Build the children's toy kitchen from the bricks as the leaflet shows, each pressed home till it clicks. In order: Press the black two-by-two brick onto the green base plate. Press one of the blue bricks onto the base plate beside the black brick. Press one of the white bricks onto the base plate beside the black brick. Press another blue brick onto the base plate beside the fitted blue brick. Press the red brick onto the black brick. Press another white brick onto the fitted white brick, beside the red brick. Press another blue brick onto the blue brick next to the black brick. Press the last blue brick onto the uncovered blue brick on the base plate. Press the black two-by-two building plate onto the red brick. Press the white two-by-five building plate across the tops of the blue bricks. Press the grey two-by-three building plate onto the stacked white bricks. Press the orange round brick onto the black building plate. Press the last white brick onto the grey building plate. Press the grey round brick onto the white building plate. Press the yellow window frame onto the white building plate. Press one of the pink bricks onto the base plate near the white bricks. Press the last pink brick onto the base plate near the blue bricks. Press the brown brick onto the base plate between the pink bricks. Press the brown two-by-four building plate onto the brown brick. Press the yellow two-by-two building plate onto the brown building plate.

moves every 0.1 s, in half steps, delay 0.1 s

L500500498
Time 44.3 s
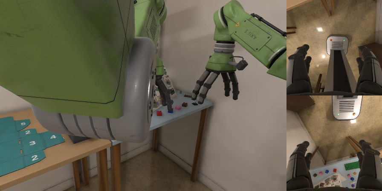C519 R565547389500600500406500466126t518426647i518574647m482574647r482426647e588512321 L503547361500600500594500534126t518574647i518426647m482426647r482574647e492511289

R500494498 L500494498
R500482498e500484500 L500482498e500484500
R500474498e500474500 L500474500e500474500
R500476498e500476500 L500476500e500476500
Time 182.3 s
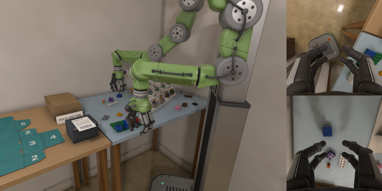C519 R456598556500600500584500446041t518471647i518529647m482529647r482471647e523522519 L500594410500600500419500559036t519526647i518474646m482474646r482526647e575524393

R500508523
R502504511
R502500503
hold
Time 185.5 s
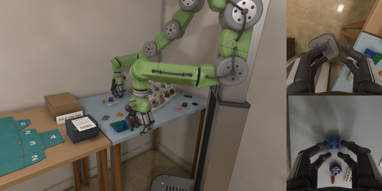C519 R455610561501600500584499446030t518478646i518524646m482515647r482485647e516519525 L500594410500600500419500559036t519526647i518474646m482474646r482526647e575524393

Rm500495500r500505500
Rm500495500r500505500
Rm500495500r500505500
Rm500495500r500505500
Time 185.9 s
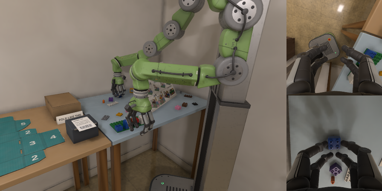C519 R455610561501600500584499446032t518477646i518524646m482509647r482491647e516519525 L500594410500600500419500559036t519526647i518474646m482474646r482526647e575524393

Rt500505499i500492499m500493497r500507497
Rt500517494i500476491m500478487r500522487
R502496499t500501501i500500501m500497500r500503500
R502492499t500510497i500486496m500485493r500515493
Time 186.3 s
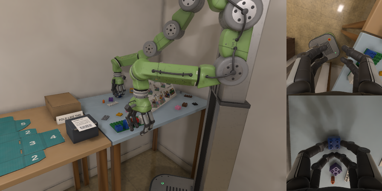C519 R455610561501600500584499446026t518479646i518521646m482505646r482495646e516519525 L500594410500600500419500559036t519526647i518474646m482474646r482526647e575524393

R502486499t500520491i500472487m500471482r500529482
R501478497t500528486i500460478m500462471r500538471
R502470499
R502466499t500527486m500462472r500538472
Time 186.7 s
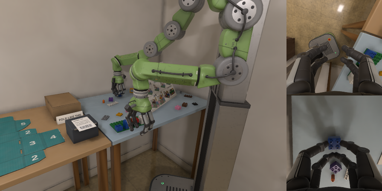C519 R455608561501600500584500446025t518480646i518521646m482505646r482495646e517519524 L500594410500600500419500559036t519526647i518474646m482474646r482526647e575524393

R503470498
R502476499t500527487
R500484500
hold
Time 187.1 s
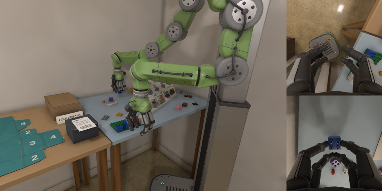C519 R455601561500600500584500446025t518481645i518521646m482505646r482496646e519520523 L500594410500600500419500559036t519526647i518474646m482474646r482526647e575524393

R502496499
hold
hold
R496496493500502500500
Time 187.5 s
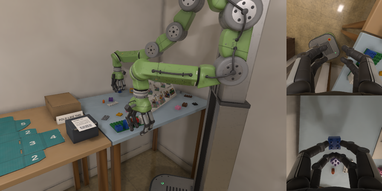C519 R455601561501600500584500446025t518481645i518521646m482505646r482496646e519520523 L500594410500600500419500559036t519526647i518474646m482474646r482526647e575524393

R487494486500504500500
R473490474500506500500
R463486461500510500500
R453480444501516502500
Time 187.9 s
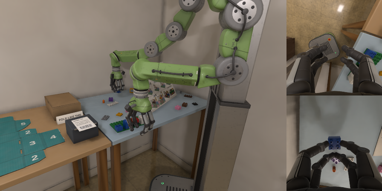C519 R451599557501600500582499443025t518481645i518521646m482505646r482496646e516518521 L500594410500600500419500559036t519526647i518474646m482474646r482526647e575524393

R450478425501518502500
R453478412500520500500
R462480404498522501500
R473484398498522501500
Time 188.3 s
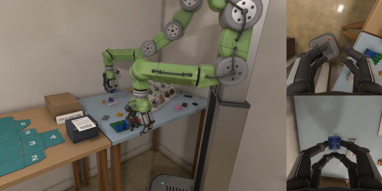C519 R440595541501600501573500432025t518481645i518521646m482505646r482496646e511517514 L499594410500600500419500559036t519526647i518474646m482474646r482526647e575524393

R485486398500522500500
R501482398500522500500
R520484398498520501500
R542484406498516501500
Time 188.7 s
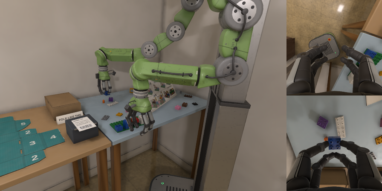C519 R438592518500600501561500421025t518481645i518521646m482505646r482496646e515521504 L499594410500600500419500559036t519526647i518474646m482474646r482526647e575524393

R563484417498512501500
R578484431
R590486443
R596486451
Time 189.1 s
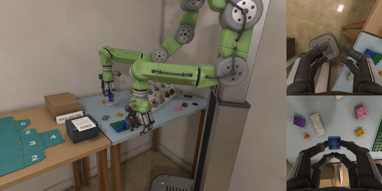C519 R452588501499600501555501416025t518481645i518521646m482505646r482496646e532528498 L500594410500600500419500559036t519526647i518474646m482474646r482526647e575524393

R598486461
R594488478
R588488495
R573490513
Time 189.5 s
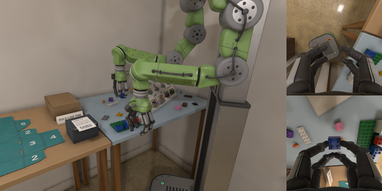C519 R472586494499600500555501416025t518481645i518521646m482505646r482496646e552531497 L500594410500600500419500559036t519526647i518474646m482474646r482526647e575524393

R554492524
R535496524
R520498518
R511500510
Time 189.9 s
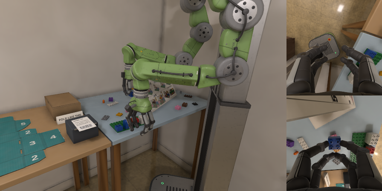C519 R482584498499600500555500417025t518481645i518521646m482505646r482496646e559531497 L500594410500600500419500559036t519526647i518474646m482474646r482526647e575524393

hold
R501500502
hold
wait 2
Ri500460477
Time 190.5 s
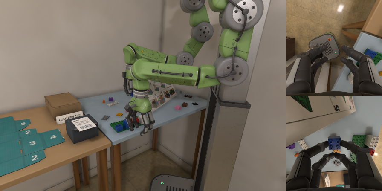C519 R484584500500600500555500417025t518481645i518521646m482505646r482496646e560531497 L500594410500600500419500559036t519526647i518474646m482474646r482526647e575524393

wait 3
B500502500
B501509500
B502519500
R500498496502500499500 B503530499
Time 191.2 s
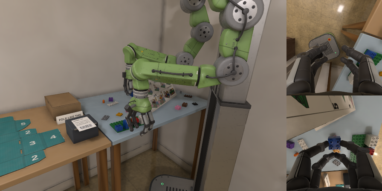C519 R483584498500600499555500417025t518481645i518521646m482505646r482496646e560531496 L499594408500600500419500559036t519526647i518474646m482474646r482526647e574524392

R497498490 B503539499
B504547499
B505553500
B505557499
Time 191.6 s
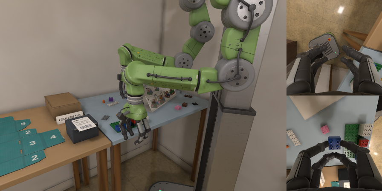C519 R478584481500600500555500417025t518481645i518521646m482505646r482496646e555531481 L494594391500600500419500559036t519526647i518474646m482474646r482526647e570524377

B505559499
B506560499
B506560499
B505557499
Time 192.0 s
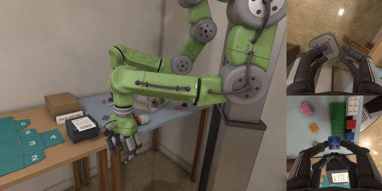C519 R469584453500600500555500416025t518481645i518521646m482505646r482496646e545531450 L485594363500600500420500560036t519526647i518474646m482474646r482526647e560524346

B504553499
B504547500
B504540500
B503531500
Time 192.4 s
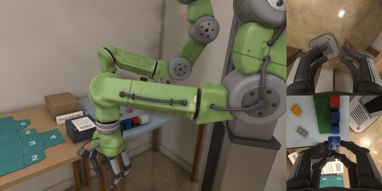C519 R463584434500600501555501416025t518481645i518521646m482505646r482496646e540531434 L479594344500600500420500560036t519526647i518474646m482474646r482526647e555524330

B502522499
B501511499
hold
hold
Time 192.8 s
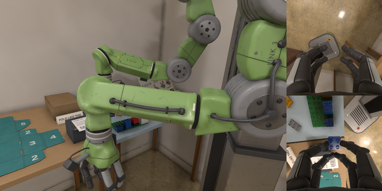C519 R461584427500600501555501416025t518481645i518521646m482505646r482496646e537531424 L476594337500600500420500560036t519526647i518474646m482474646r482526647e551524320

hold
hold
hold
hold
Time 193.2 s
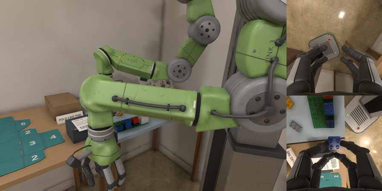C519 R461584428500600500555500416025t518481645i518521646m482505646r482496646e538531425 L477594338500600500420500560036t519526647i518474646m482474646r482526647e552524321

hold
hold
hold
hold
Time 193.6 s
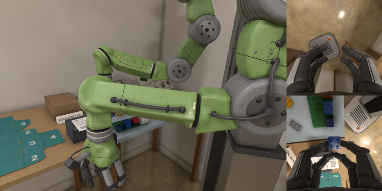C519 R461584428500600500555500416025t518481645i518521646m482505646r482496646e537531424 L477594337500600500420500560036t519526647i518474646m482474646r482526647e552524320

Rt500526488
R503500501
R505502504
R511506510
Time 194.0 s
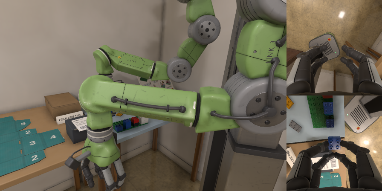C519 R462584428500600500555500416025t518480646i518521646m482505646r482496646e538531424 L477594338500600500420500560036t519526647i518474646m482474646r482526647e552524320

R518516519500498500500
R525528527
R528542532500498500500
R528550532
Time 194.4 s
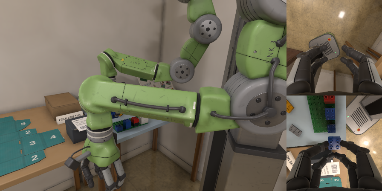C519 R466590434500600500556500417025t518480646i518521646m482505646r482496646e542532424 L477594338500600500420500560036t519526647i518474646m482474646r482526647e552524320

R520552523500498500500
R512546512
R506534506
R502522503
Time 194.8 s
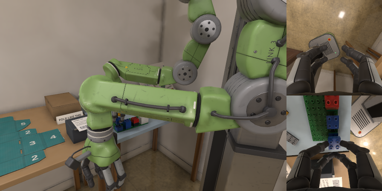C519 R469600437500600500556500417025t518480646i518521646m482505646r482496646e544534424 L477594338500600500420500560036t519526647i518474646m482474646r482526647e552524320

R501510502
R502504499
hold
hold
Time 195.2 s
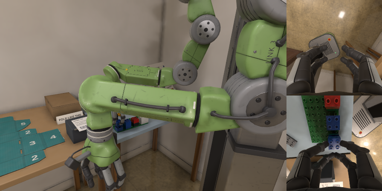C519 R469602437500600500556500417025t518480646i518521646m482505646r482496646e544534424 L477594338500600500420500560036t519526647i518474646m482474646r482526647e552524320

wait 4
R501500502
R500502504500498500500
R499504503
R500504500
